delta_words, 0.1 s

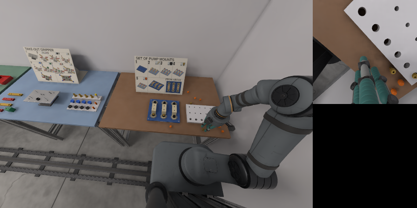R 340 689 268, -1 100 1, 9 -1 100, 25. Base. Head 5 56. Camera 1587, 0 83 56, 100 0 0

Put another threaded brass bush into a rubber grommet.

R right 0 tipaway 0 B500500500
